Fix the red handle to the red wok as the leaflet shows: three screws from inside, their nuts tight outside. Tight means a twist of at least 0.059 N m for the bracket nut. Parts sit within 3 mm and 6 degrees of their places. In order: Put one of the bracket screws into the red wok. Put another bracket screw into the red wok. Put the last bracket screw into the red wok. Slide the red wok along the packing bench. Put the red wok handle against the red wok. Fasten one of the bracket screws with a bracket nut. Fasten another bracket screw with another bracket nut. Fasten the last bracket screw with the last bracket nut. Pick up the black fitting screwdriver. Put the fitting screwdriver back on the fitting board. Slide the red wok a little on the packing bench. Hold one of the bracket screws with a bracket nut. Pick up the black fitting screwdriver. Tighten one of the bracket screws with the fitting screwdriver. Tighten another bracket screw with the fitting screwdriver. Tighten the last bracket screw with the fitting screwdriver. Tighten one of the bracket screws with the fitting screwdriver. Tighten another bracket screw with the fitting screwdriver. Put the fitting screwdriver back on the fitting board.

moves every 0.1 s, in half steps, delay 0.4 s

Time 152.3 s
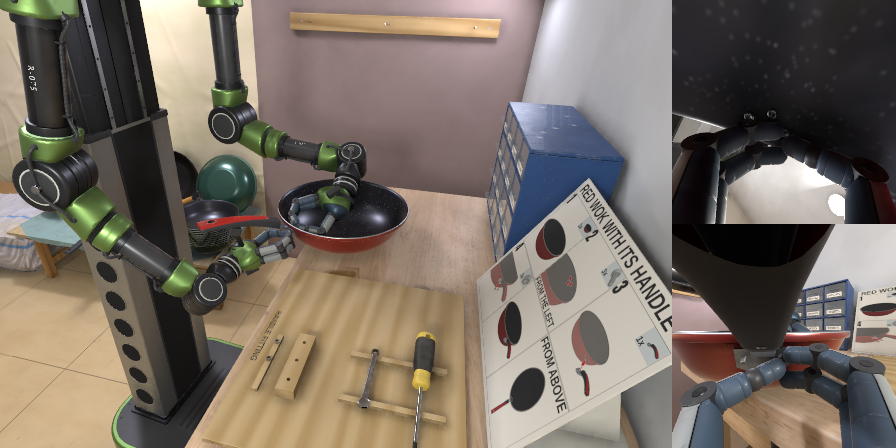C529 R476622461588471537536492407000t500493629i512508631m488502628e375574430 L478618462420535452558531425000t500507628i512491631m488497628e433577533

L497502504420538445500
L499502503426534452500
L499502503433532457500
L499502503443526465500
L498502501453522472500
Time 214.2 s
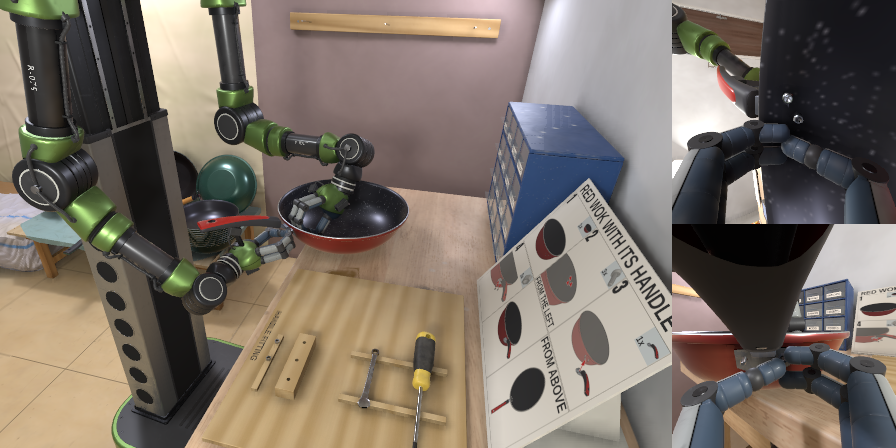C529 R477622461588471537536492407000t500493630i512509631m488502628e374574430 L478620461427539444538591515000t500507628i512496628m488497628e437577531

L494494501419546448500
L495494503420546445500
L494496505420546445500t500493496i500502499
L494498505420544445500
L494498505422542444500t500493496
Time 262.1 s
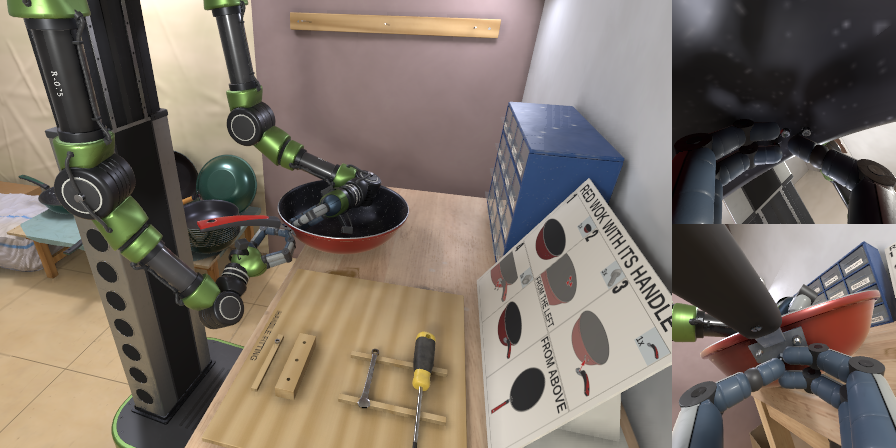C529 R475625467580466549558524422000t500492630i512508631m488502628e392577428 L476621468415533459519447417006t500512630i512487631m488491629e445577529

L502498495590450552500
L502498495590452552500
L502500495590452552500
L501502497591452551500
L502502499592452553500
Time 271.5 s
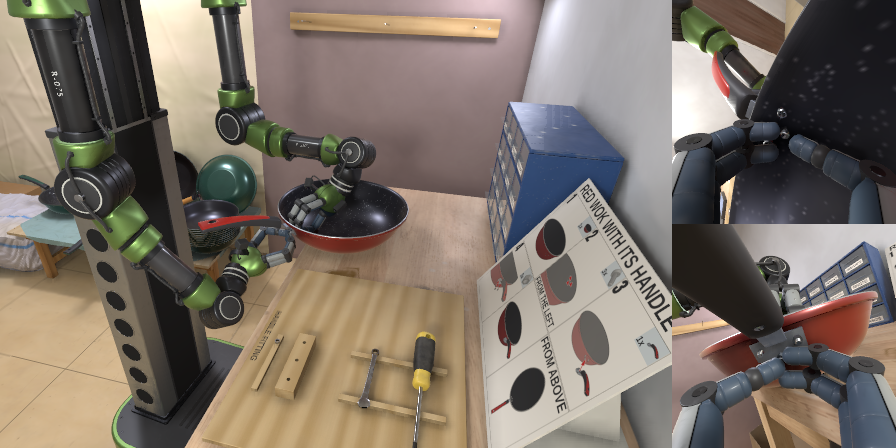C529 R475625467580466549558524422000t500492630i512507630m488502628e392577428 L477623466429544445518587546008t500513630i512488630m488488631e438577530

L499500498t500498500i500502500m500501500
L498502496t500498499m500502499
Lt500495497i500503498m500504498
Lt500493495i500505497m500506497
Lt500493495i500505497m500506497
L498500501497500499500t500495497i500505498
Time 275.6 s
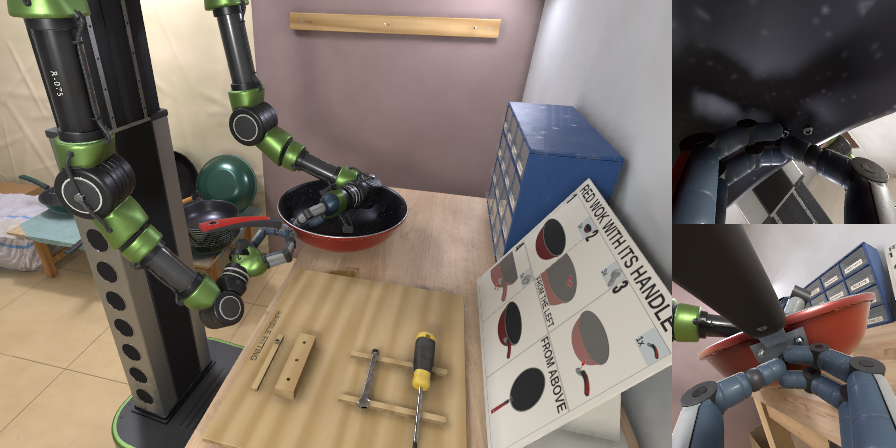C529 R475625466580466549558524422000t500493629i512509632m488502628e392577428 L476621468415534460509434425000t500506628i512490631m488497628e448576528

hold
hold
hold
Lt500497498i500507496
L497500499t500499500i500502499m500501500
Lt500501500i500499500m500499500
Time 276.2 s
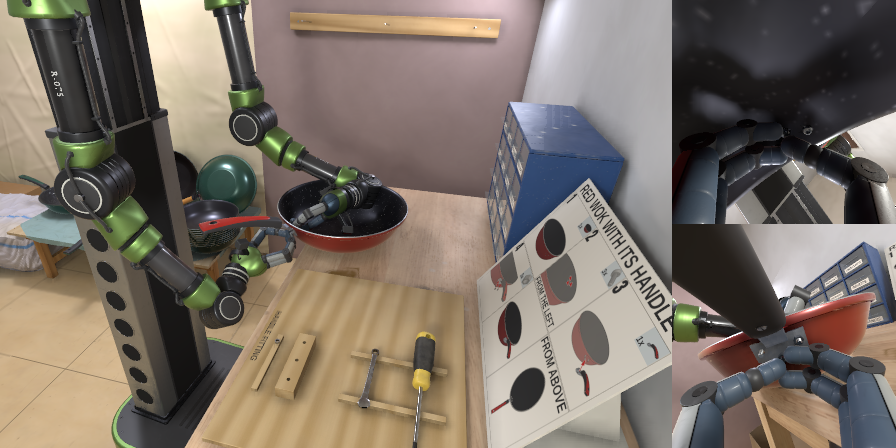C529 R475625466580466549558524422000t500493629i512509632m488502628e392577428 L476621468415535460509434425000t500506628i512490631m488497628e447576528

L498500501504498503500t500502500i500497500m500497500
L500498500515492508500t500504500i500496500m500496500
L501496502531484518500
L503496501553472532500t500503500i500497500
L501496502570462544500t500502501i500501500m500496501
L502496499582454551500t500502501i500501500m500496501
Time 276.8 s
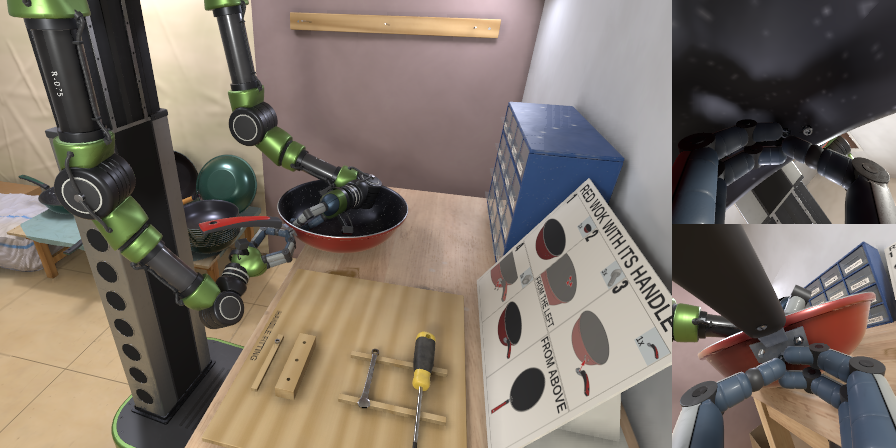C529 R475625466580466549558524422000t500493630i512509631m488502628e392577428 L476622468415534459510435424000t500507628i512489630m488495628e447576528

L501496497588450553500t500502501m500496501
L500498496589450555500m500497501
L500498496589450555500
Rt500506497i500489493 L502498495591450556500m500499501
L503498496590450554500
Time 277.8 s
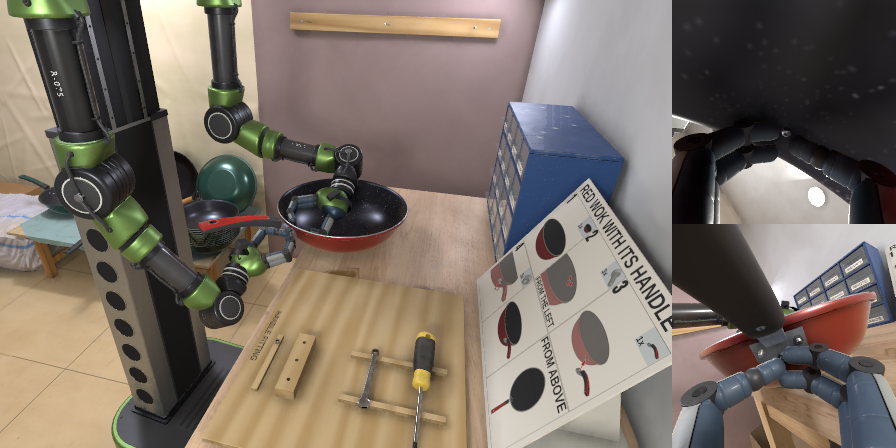C529 R475625467580466549558524422000t500492630i512508631m488502628e392577428 L477621467421531446561550439008t500513629i512488630m488488630e430577533

L502504499592452553500
L501504497586456550500
L499506498576462543500
L497504499551474528500
L497502499528486516500
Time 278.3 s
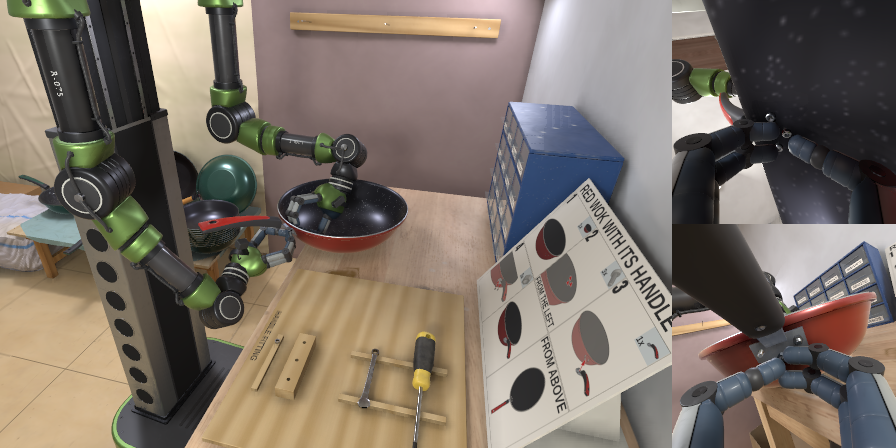C529 R475625467580466549558524422000t500492630i512508631m488502628e392577428 L477622466427538443543590505008t500513629i512488630m488488630e432577533

hold
L498498501
hold
hold
hold
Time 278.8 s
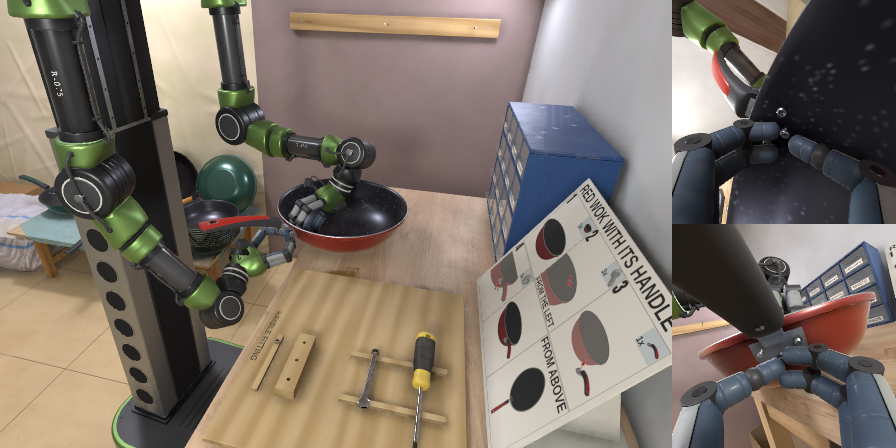C529 R475625467580466549558524422000t500492630i512507630m488502628e392577428 L478623466430544444516586548008t500513629i512488630m488488630e438577530

Rt500508495i500491495m500498499
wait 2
L497500499
L497502499t500498499i500502499m500502499
Lt500496500i500505500m500505500
hold
Lt500496501i500504501m500504501
Lt500496501i500499500m500505500
L496498500494504496500t500499499i500501499m500501499
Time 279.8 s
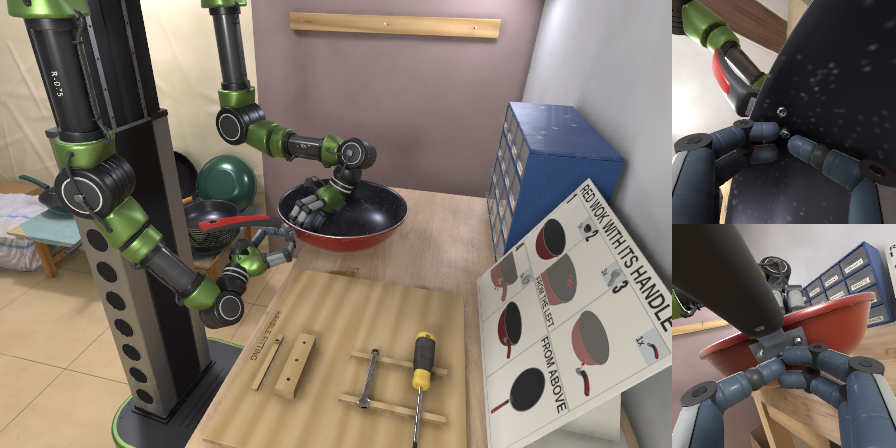C529 R475625467580466549558524422000t500492630i512507631m488501628e392577428 L478623466430544444515586549006t500512629i512488630m488489630e439577530

L496498500485508492500t500499498i500503498m500501498
L496498500474514484500
L496498500463518478500t500496498i500506498m500503499
L496498500450524471500t500496499i500505499m500502500
L496496500441530464500
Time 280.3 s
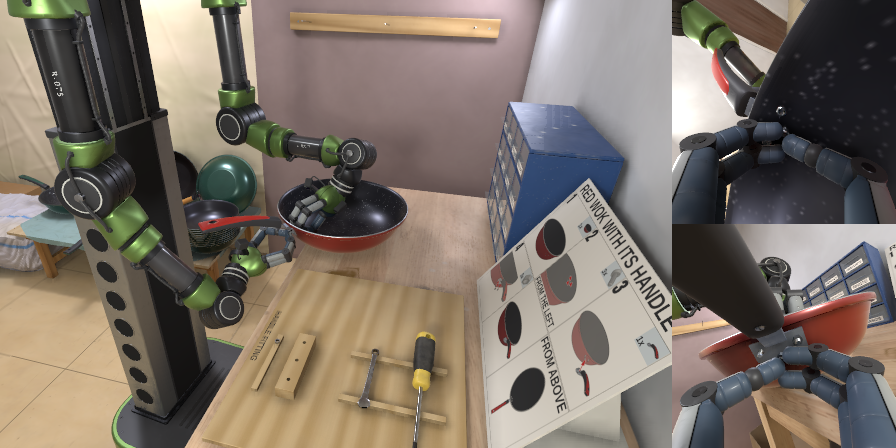C529 R475625467580466549558524422000t500492630i512507631m488501628e392577428 L478623466429544444516587547000t500507629i512490631m488495630e439577530

L496496500434534459500t500496498i500506498m500501500
L496496500427538455500t500495497i500507496m500502499
L494496501424538452500t500494497
L495498503422538453500t500493496i500508495m500503498
L495498503422538453500t500493495
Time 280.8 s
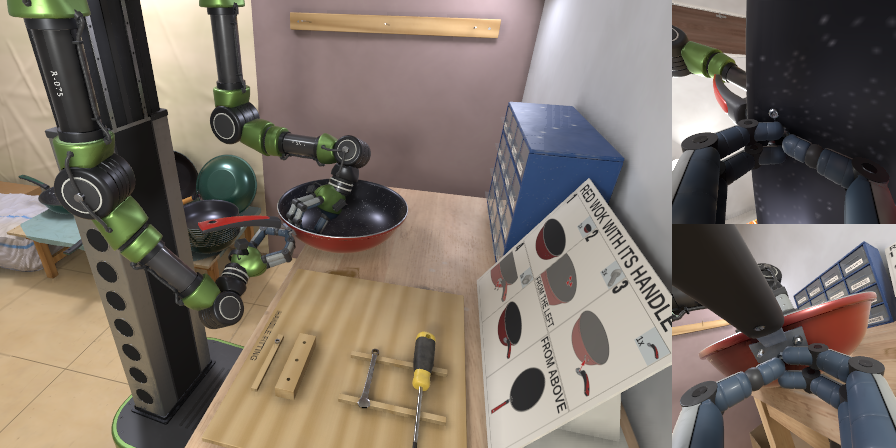C529 R475625467580466549558524422000t500492630i512507630m488501628e392577428 L477622466428539443538591515000t500507629i512491632m488496629e434577532

L495498503422538453500
L495500503421538451500t500492495
Rt500508494i500492496 L495500503421538451500m500502499
L496500502421538451500
L496500502421540451500
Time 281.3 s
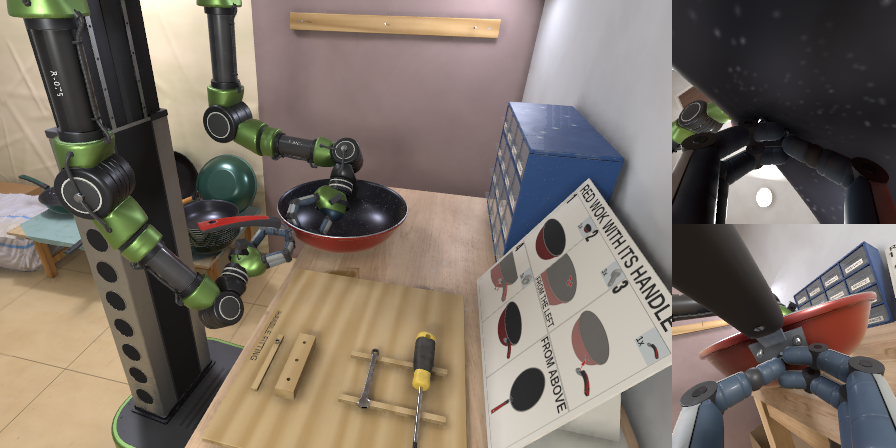C529 R475625467580466549558524422000t500492630i512508631m488501628e392577428 L477621466424533444558572463000t500507629i512491631m488497628e429577534

L496500502421540451500
L497502504422540453500
L497502504422540453500
L497502504424540452500
L496502502428538457500
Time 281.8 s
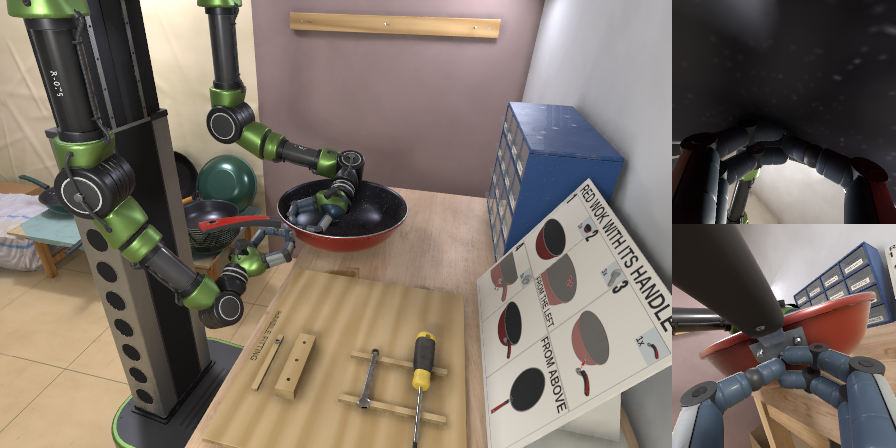C529 R475625467580466549558524422000t500492630i512508631m488501628e392577428 L476621467419530450555513418000t500507629i512490631m488498628e432577533

L498502501435534462500
L498502501447528468500
L498502501457522474500
L498502501472516483500
hold
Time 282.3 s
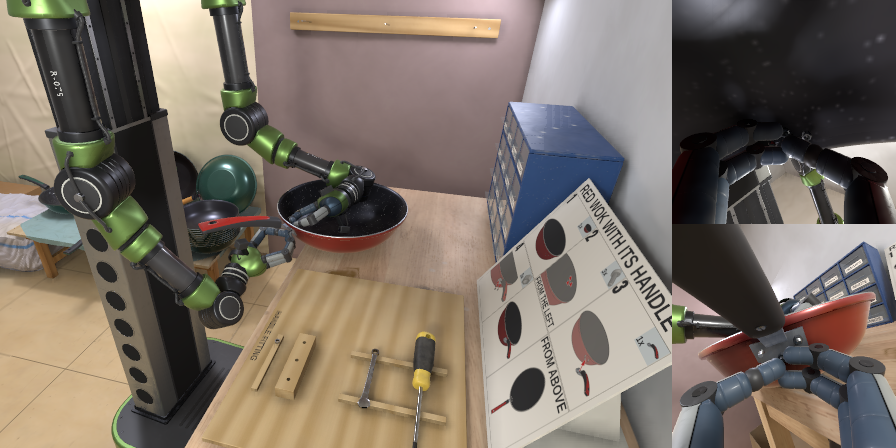C529 R475625467580466549558524422000t500493630i512508631m488501628e392577428 L476621467416533457526454415000t500507629i512490631m488498628e441577530

hold
hold
hold
L498498501500500500500
hold
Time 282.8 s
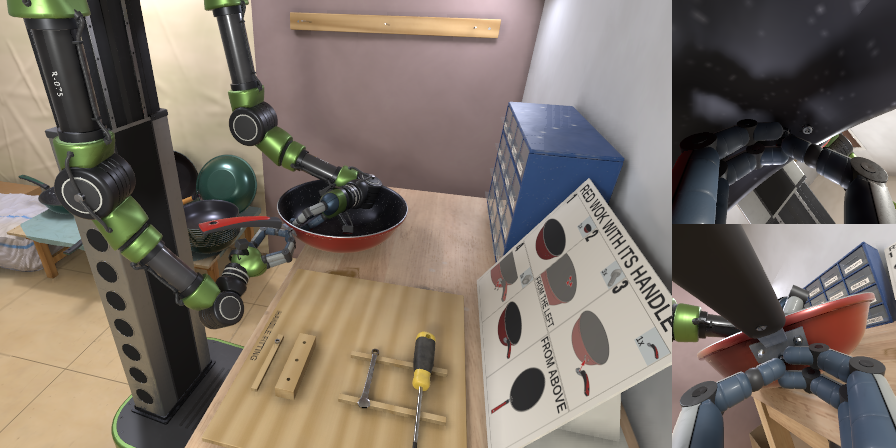C529 R475625466580466549558524422000t500493630i512508631m488501628e392577428 L476621468415535459508433426000t500507629i512490631m488498628e447576528

hold
hold
L497500499i500509496
Lt500496497i500507497m500500499
Lt500501499i500503498m500495501
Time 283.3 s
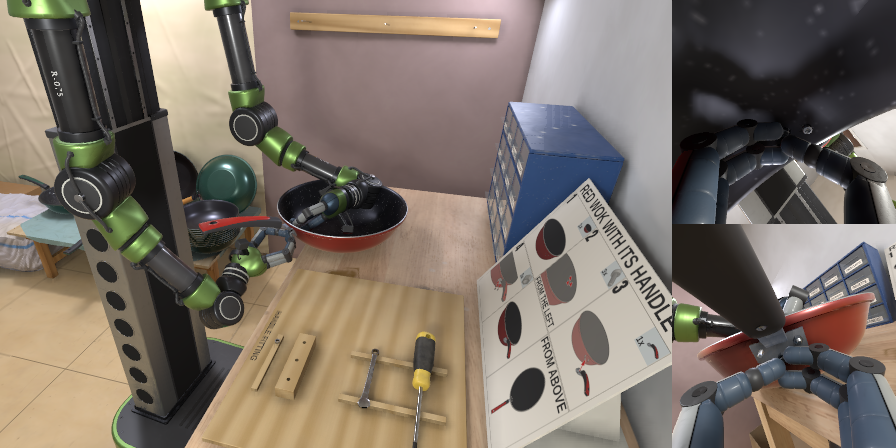C529 R475625466580466549558524422000t500493630i512508631m488501628e392577428 L476621468415535460507433427000t500506629i512490631m488498628e448576528

L497500499503498501500t500506501i500499499m500491502
L500500500513492509500t500507501i500497499m500491502
L502498499531484518500t500507502
L503496501554472534500t500503501i500498500m500497501
L502496499573460545500t500501500
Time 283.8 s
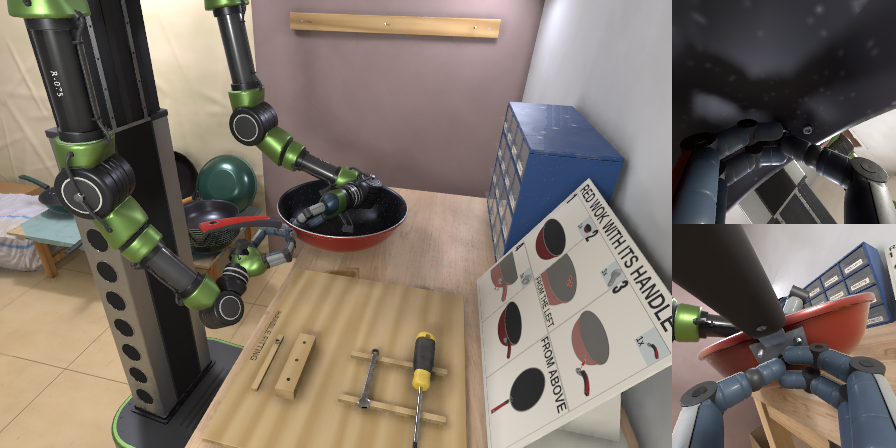C529 R475625466580466549558524422000t500493630i512508631m488501628e392577428 L476622468415535460507433426000t500507628i512491631m488495629e448576528

L502496499583454553500
L501496497589450555500
L500496496590450557500
L500498496591450556500
L502500495591450556500
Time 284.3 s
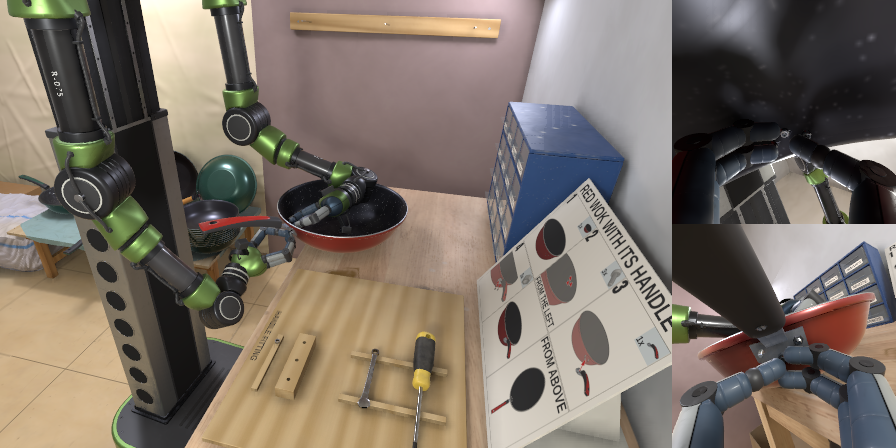C529 R475625467580466549558524422000t500493629i512509631m488501628e392577428 L476621468416532456531462413009t500514630i512488630m488488631e443577529

L503500496593450555500
L503500496593450555500
L503500496592450553500
L504502498592450553500
L502502499593450555500
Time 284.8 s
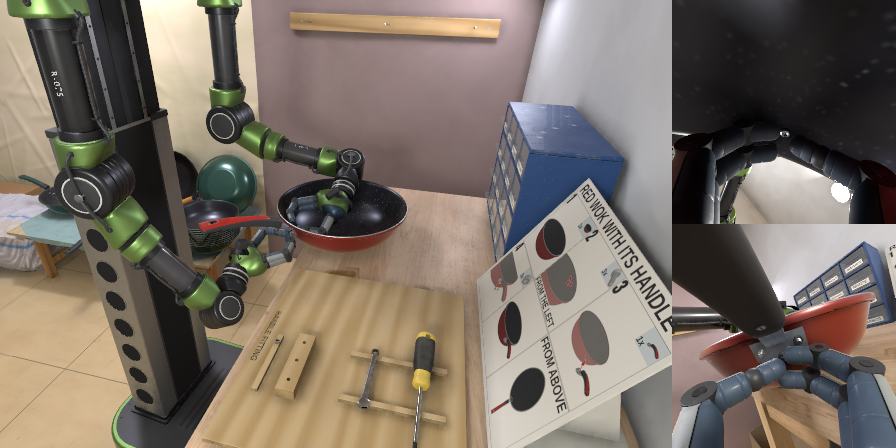C529 R475625467580466549558524422000t500493629i512509631m488501628e392577428 L477621467420530448560535428008t500513629i512488630m488488631e431577533

Rt500507496i500490494 L502502499593450555500
L502504499593452555500
L501504497587456551500
L499506498577462545500
L497502499552474530500
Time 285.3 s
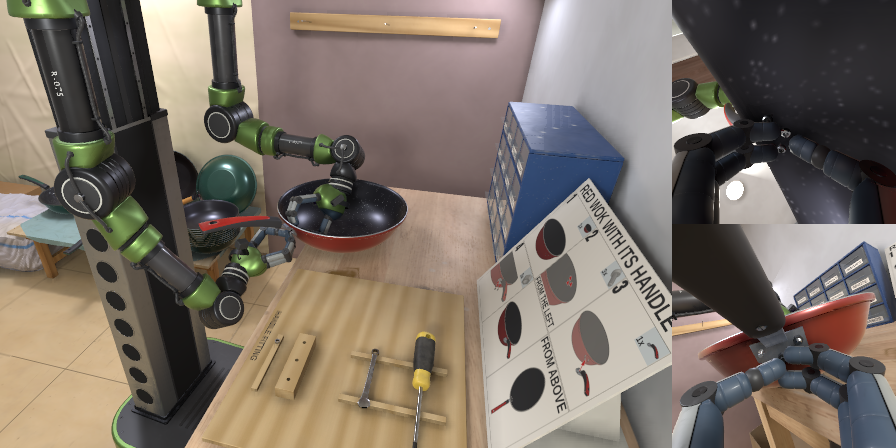C529 R475625467580466549558524422000t500493629i512509631m488501628e392577428 L477622466426536443550586490008t500513629i512488630m488488631e430577534

L498502501529486515500
hold
hold
hold
hold
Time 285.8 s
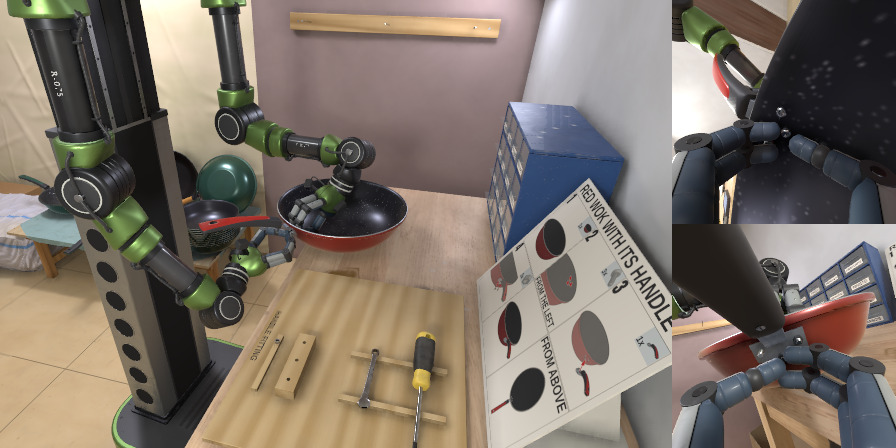C529 R475625467580466549558524422000t500493630i512508631m488501628e392577428 L478623466430543444517587546008t500513629i512488630m488488631e438577531

hold
hold
hold
hold
L497500499
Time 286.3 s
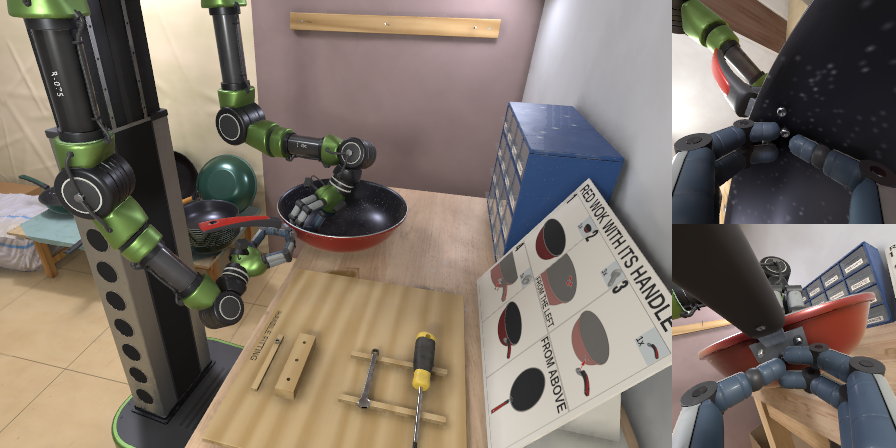C529 R475625467580466549558524422000t500493630i512508631m488501628e392577428 L478623466430544444515586549008t500513629i512488630m488488631e439577530

Lt500498499i500501500m500502499
L497502499t500495497i500503498m500504498
Lt500492495i500505497m500506497
Lt500493496i500506498
L496498500497502499500m500504499
L496498502492504497500t500497499i500505498m500503499
L496498502485508492500t500496499i500506498
L497498499474514484500i500506497
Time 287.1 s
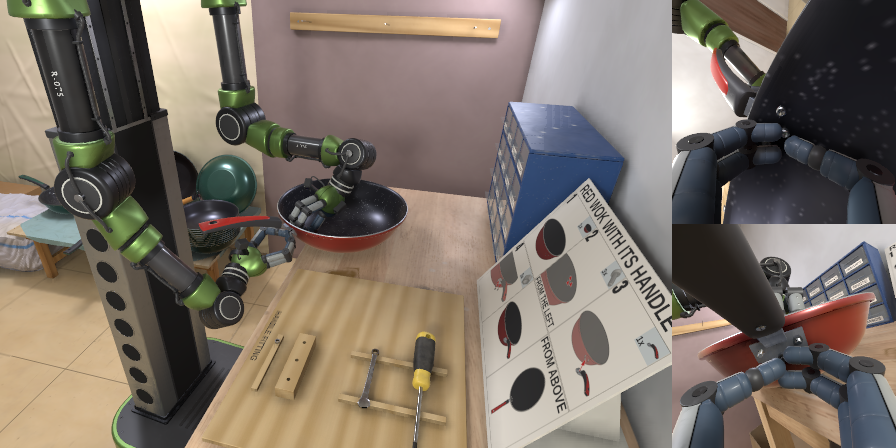C529 R475625467580466549558524422000t500493630i512508631m488501628e392577428 L478623466430544444515586549002t500509627i512490629m488491629e439577530

L496498500465518477500m500501500
L496496500452524470500t500496498i500507497m500502500
L496496500441530464500t500495498
L496496500432534460500
L496496502427538455500
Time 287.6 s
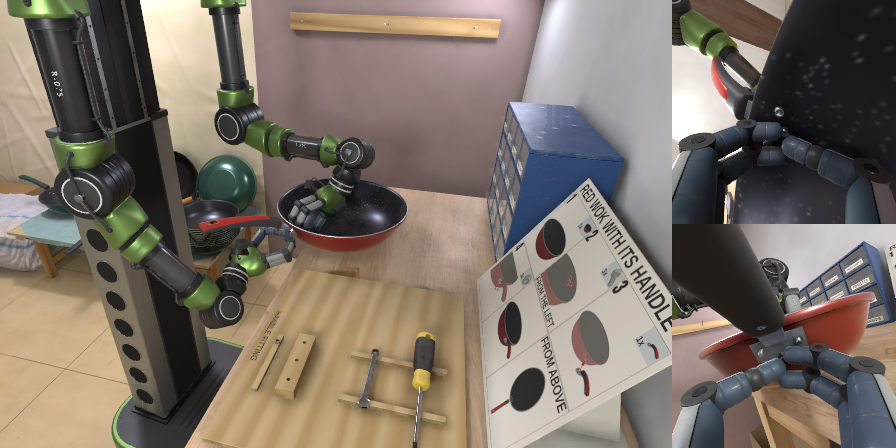C529 R475625467580466549558524422000t500493630i512508631m488501628e392577428 L478623466429543444520588542000t500507627i512490630m488495628e438577531

L495496503424538452500t500494497i500508497m500502500
L495498503422538453500i500508496
L495498503422538453500m500502499
L495500503422538453500
L495500503421538451500
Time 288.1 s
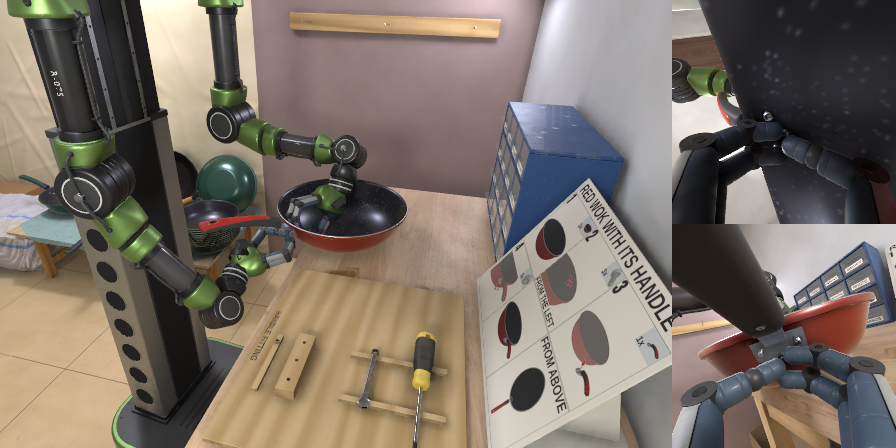C529 R475625467580466549558524422000t500493630i512508631m488501628e392577428 L477622466426536443549587492000t500507628i512490630m488496628e432577533

L495500503421538451500
L495500503421538451500
L496502502423540451500
L497502504423540451500
L497502504423540451500
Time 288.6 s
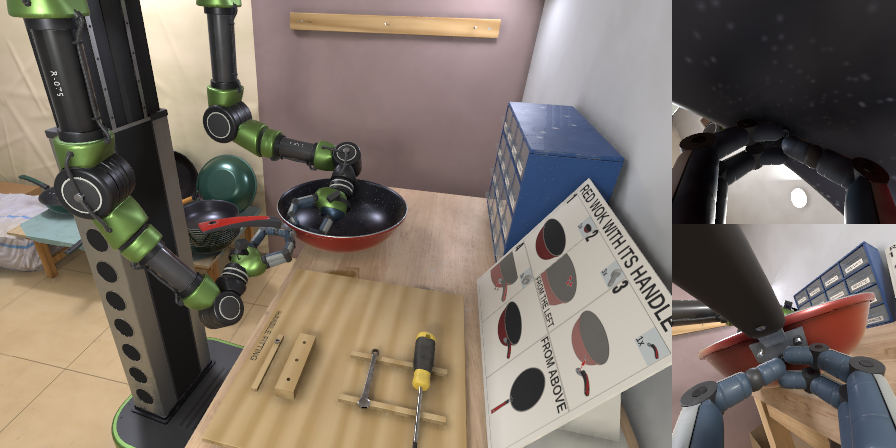C529 R475625467580466549558524422000t500493630i512508631m488501628e392577428 L476621466421531446561549438000t500507628i512490630m488497628e429577534

L497502504422540453500
L496502502422540453500
L498504501428538457500
L498504501434534461500
L498502501447528468500
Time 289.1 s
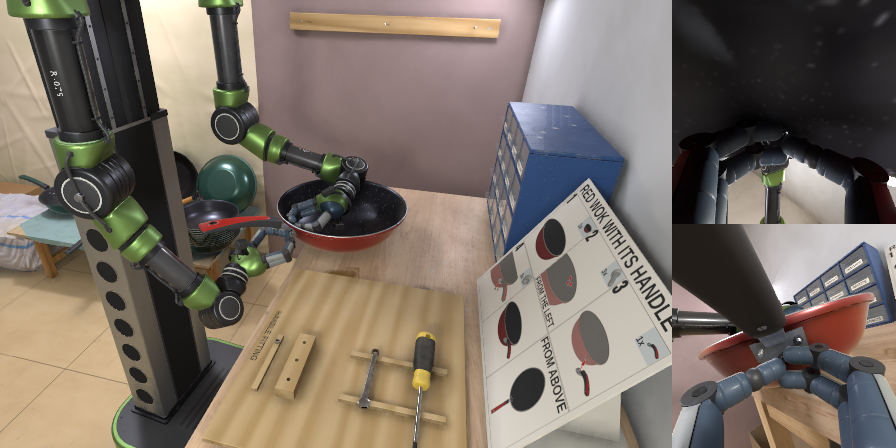C529 R475625467580466549558524422000t500493630i512508631m488501628e392577428 L476621467417531453546488412000t500507628i512490631m488497628e435577532

L498502501457524474500
L498502501472516484500
hold
hold
L497500499
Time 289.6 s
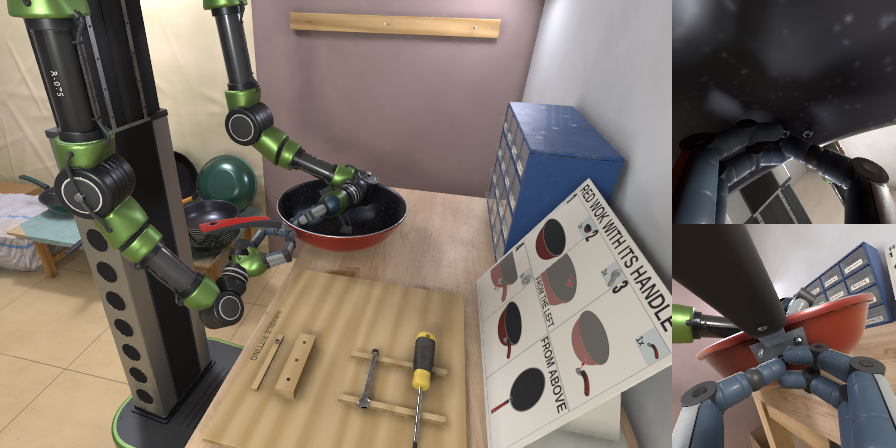C529 R475625466580466549558524422000t500493630i512508631m488501628e392577428 L476621468416534458515440421000t500507628i512490631m488497628e445577529

hold
hold
L498500501
hold
Lt500493495
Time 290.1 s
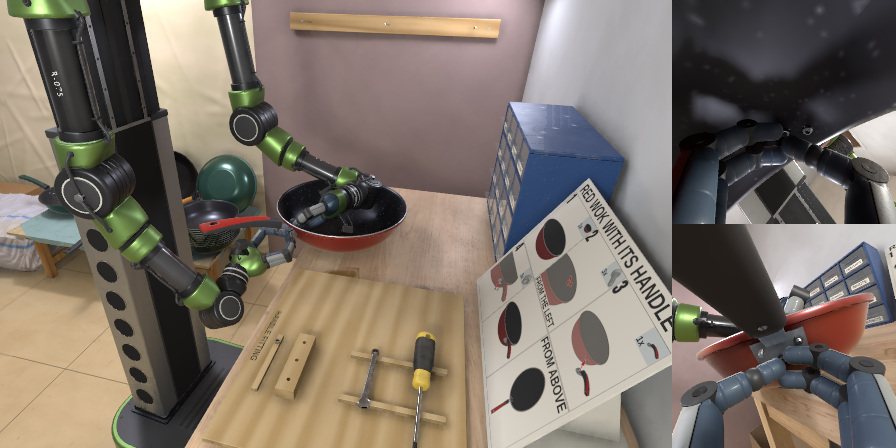C529 R475625467580466549558524422000t500493630i512508631m488501628e392577428 L476622468415535460508433426000t500507628i512490631m488497628e448576528

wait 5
L497500499500498500500t500495497i500506498
Lt500499499i500502499m500501500
Lt500501500i500499500m500499500
L497500499503496501500t500503500i500497500m500497500
L500498500513490509500t500504500i500496500m500496500
L501498502529482519500
L501496502551472533500i500497501
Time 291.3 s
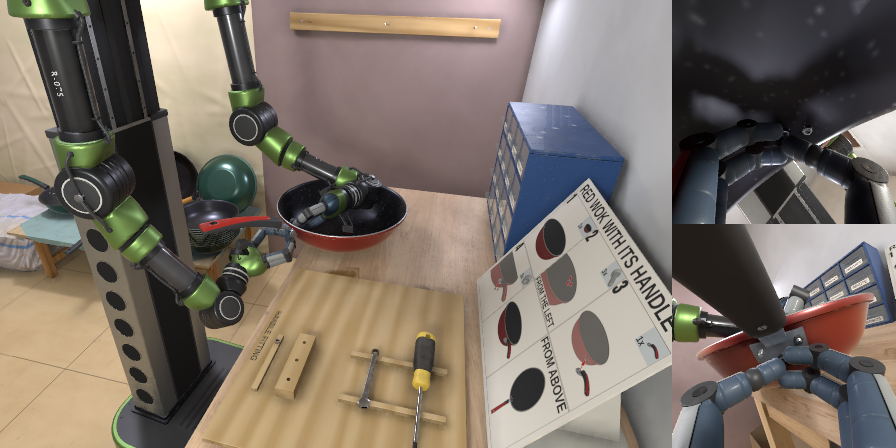C529 R475625467580466549558524422000t500493630i512508631m488501628e392577428 L476622468416535459508433426000t500507628i512490631m488497628e447576528

L503496501571462546500t500502501i500500501m500496501
L502496499583454553500i500501500m500496501
L501496497590450557500m500496502
L500498496590450557500
L500498496590450557500t500501500m500498501
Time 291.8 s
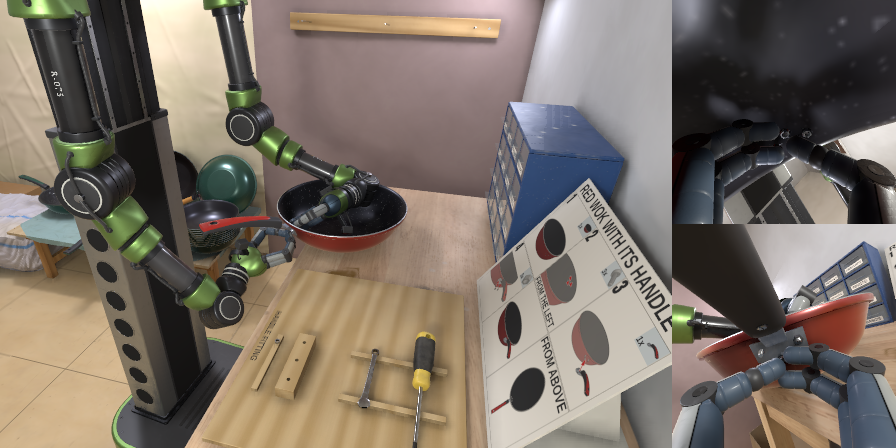C529 R475625467580466549558524422000t500493630i512508631m488501628e392577428 L476622468416534457517441421003t500511628i512487630m488494628e444577529

L503498496590450557500
L503498496590450557500
L503500496591450556500
L503502496592450558500
L503502496594450557500
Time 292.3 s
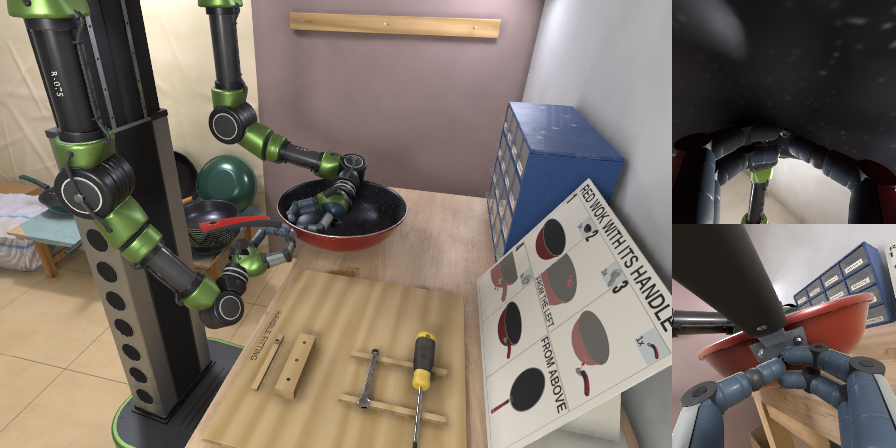C529 R475625467580466549558524422000t500493630i512508631m488501628e392577428 L476621467419530449556513418007t500512629i512487631m488489630e432577532

L504502498594450557500
L502502499593450555500
L502504499591452556500
L499504498585456552500
L499506498575462546500
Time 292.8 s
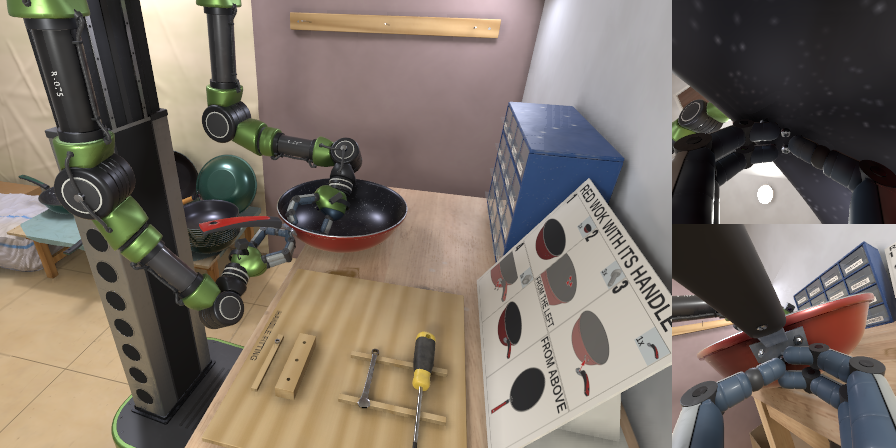C529 R475625467580466549558524422000t500493630i512508631m488501628e392577428 L477621466425533442557576469008t500513629i512488630m488488630e429577534

L499504498552474530500
L498502501
hold
hold
hold
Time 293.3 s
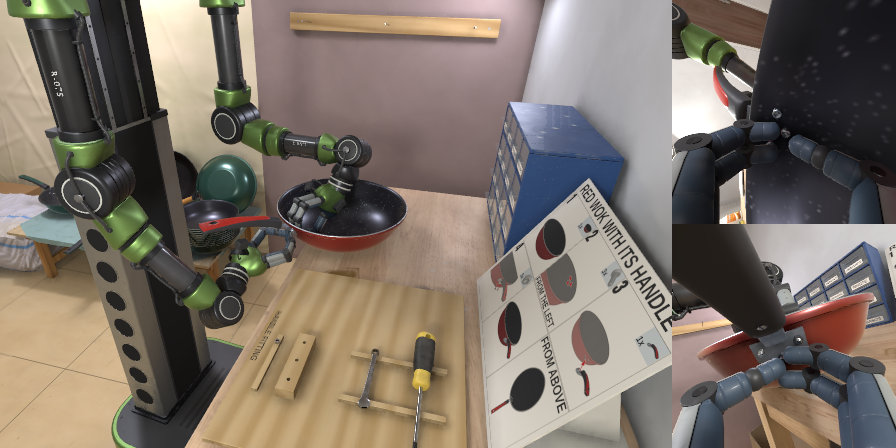C529 R475625467580466549558524422000t500493630i512508631m488501628e392577428 L478622466430542442523590537008t500513629i512488630m488488630e436577531

L498498501500500500500
hold
hold
hold
hold
hold
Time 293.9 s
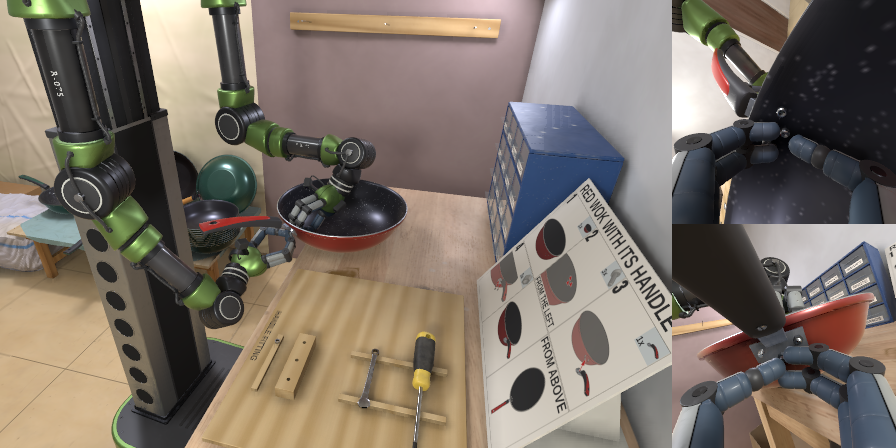C529 R475625467580466549558524422000t500493630i512508631m488501628e392577428 L478623466431544443514586549008t500513629i512488630m488488630e438577530

L497500499
L497502499t500498499i500502499m500502499
Lt500497500i500503500m500503500
L496500500t500496500i500505500m500504500
Lt500496501m500504501
L496500500499500498500t500496501i500504501m500504501
L497500499493504495500t500496500i500499500m500504500
L497500499485508492500t500498498i500502499m500501499
L496498500474514484500t500496496i500505497m500502497
L496498500463520478500t500495495i500507496m500503497
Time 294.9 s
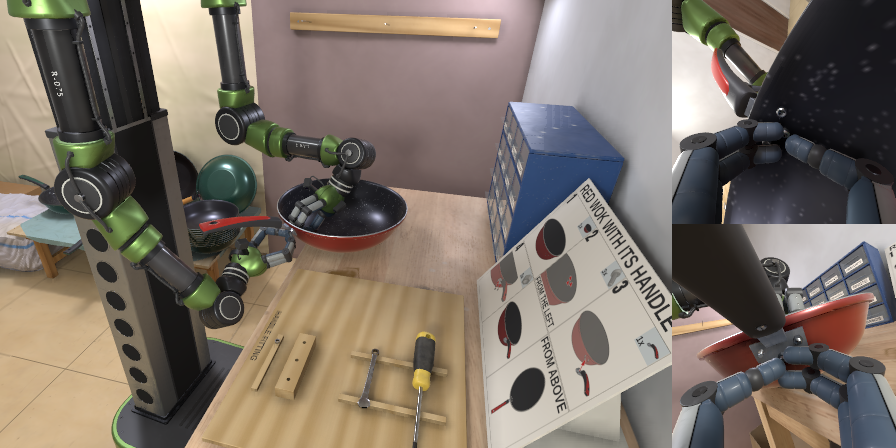C529 R475625467580466549558524422000t500493630i512508631m488501628e392577428 L478623466431544443514586549002t500510629i512491630m488491630e438577530

L496498500451526468500
L496496500440530462500t500494496i500508496m500503498
L496496500433534457500t500494497m500502499
L496496502426536453500
L495496503424538452500
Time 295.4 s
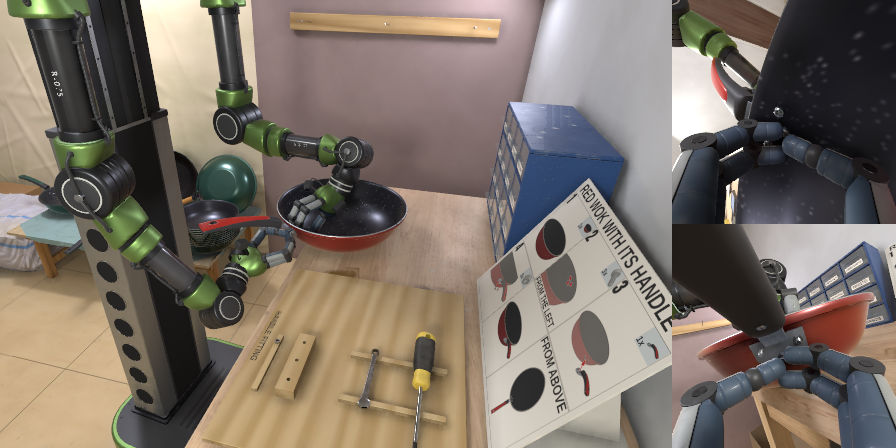C529 R475625467580466549558524422000t500493630i512508631m488501628e392577428 L477623466430542443524590537000t500507628i512491631m488495629e436577531

L495498503423538451500
L495498503423540451500
L495500503423540451500
L495500503421538451500
L495500503420538450500
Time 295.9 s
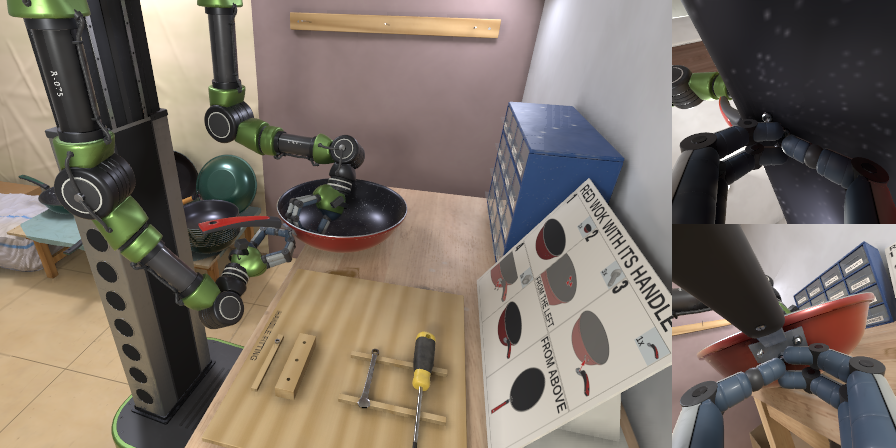C529 R475625467580466549558524422000t500493630i512508631m488501628e392577428 L477622466427535442552584486000t500507628i512491631m488497628e430577534

L495500503420538450500
L497502504422540449500
L497502504423540451500
L497502504423540451500
L499502503423540451500
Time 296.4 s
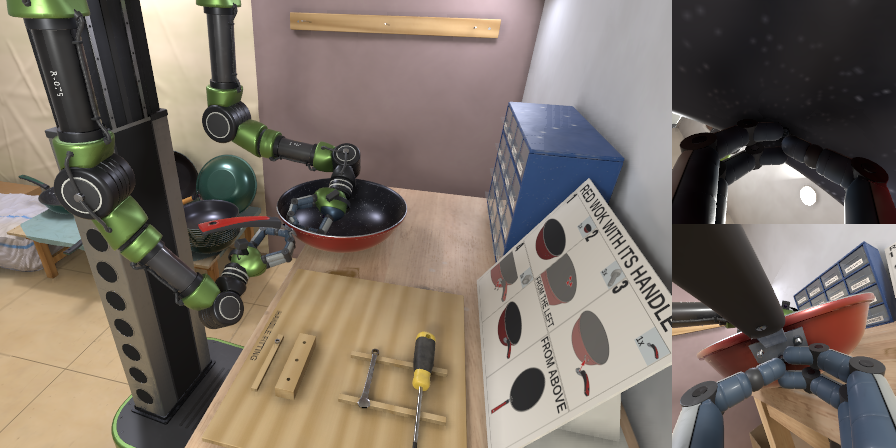C529 R475625467580466549558524422000t500493630i512508631m488501628e392577428 L476621466422530446562542434000t500507628i512491631m488497628e429577534

L499504503423540451500
L498504501427538455500
L498504501436536460500
L498502501446530466500
L500502500457524474500
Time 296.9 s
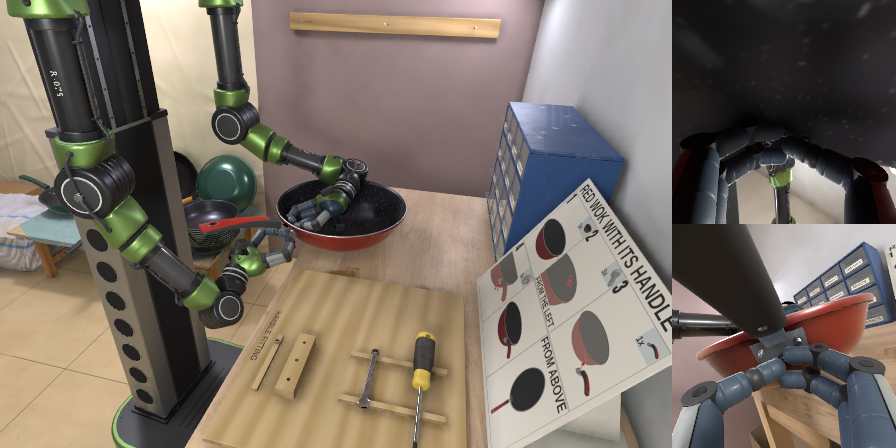C529 R475625467580466549558524422000t500493630i512508631m488501628e392577428 L476621467418531452543479412000t500507628i512491631m488497628e436577531

L500502500472516483500
hold
hold
hold
Li500509495m500502499
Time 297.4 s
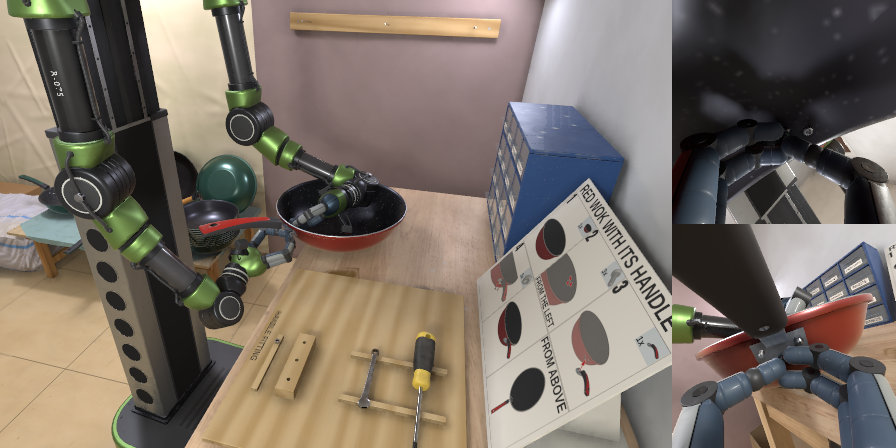C529 R475625466580466549558524422000t500493630i512509631m488501628e392577428 L475622468416534458512436424000t500507628i512490631m488497628e446577528

hold
L498500501500500500500
hold
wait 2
L498500501
hold
